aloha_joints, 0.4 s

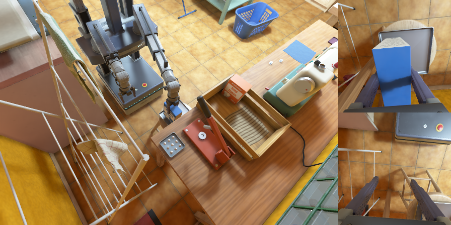R joints 8 2 9 0 -90 -8, 458 -227 606, 0 0 -100, 0 100 0, 80. L joints -18 131 131 -2 -83 18, 709 -32 608, 12 0 -99, 0 100 0, 58. Torso joints 355. Camera 1064 -424 1613, -31 32 -89, 61 79 6
[-0.309, 0.131, 0.131, -0.033, -1.455, 0.315, 0.73, 0.138, 0.002, 0.009, 0.000, -1.572, -0.138, 1.00, 0.355]

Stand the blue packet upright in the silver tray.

[-0.308, 0.131, 0.131, -0.033, -1.455, 0.314, 0.63, 0.137, 0.002, 0.009, 0.000, -1.571, -0.137, 1.00, 0.345]
